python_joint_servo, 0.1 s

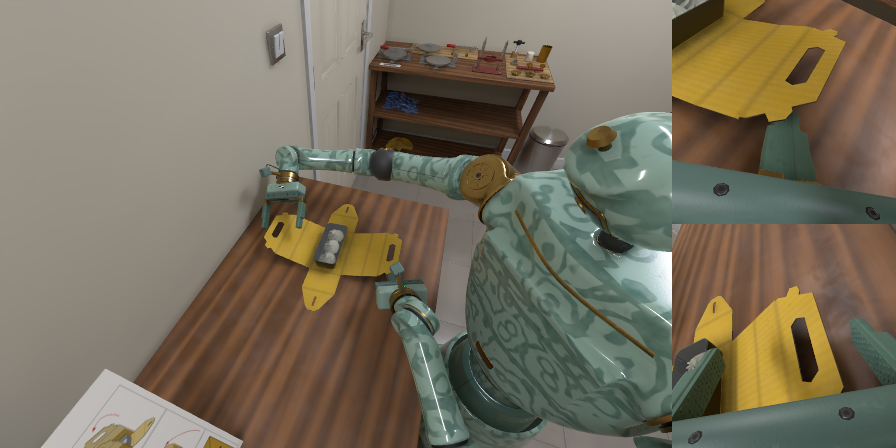R joints 51 61 -25 53 -93 109 -104, 544 -467 60, 31 81 -50, 80 -50 -32, 110. L joints 58 2 -81 106 -139 55 -24, 293 -236 34, -16 -85 -50, -98 18 0, 0. Torso joints 235. Base. Camera 539 160 712, -17 -66 -73, -97 25 -1
right.servo_j([0.891, 1.060, -0.441, 0.923, -1.622, 1.906, -1.816])
right.gripper.move(0.110)
left.servo_j([1.007, 0.036, -1.409, 1.854, -2.433, 0.954, -0.410])
left.gripper.move(0.000)
torso.move(0.235)
base.move(0.000, 0.000, 0.000)

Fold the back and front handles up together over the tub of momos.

right.servo_j([0.935, 1.034, -0.498, 0.833, -1.631, 2.016, -1.822])
left.servo_j([1.006, 0.032, -1.411, 1.850, -2.436, 0.953, -0.410])
